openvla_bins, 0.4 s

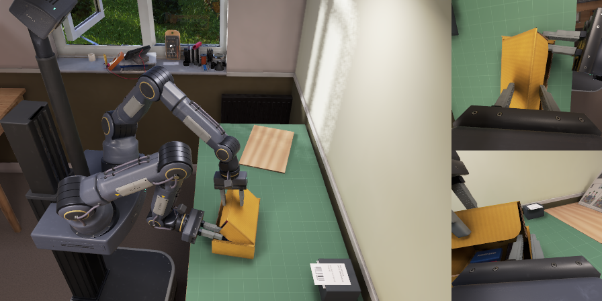R -20 287 1203, 96 27 -5, -22 65 -73, 15. L 26 185 1250, 9 85 52, -98 0 18, 52. Base. Camera 1078, 2 -78 -62

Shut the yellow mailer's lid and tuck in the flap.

102 142 95 123 92 145 35 127 130 131 128 131 125 120 128 128 128
